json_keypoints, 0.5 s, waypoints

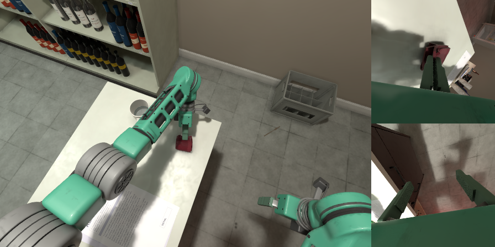R 316 -253 967, 0 0 -100, 0 -100 0, 104. L 442 100 840, -62 -22 -75, -71 -25 66, 4. Base. Head 22 69. Camera 252 21 1551, 34 14 -93, 38 -93 0
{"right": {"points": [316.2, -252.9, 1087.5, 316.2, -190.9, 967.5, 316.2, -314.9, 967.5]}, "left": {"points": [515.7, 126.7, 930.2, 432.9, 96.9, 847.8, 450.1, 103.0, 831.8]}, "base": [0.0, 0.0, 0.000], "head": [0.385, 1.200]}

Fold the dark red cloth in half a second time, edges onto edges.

{"right": {"points": [316.0, -252.9, 1087.4, 316.1, -190.8, 967.5, 316.1, -314.8, 967.4]}, "left": {"points": [484.7, 116.2, 940.9, 434.0, 97.9, 833.2, 451.5, 104.1, 825.8]}, "base": [0.0, 0.2, 0.000]}
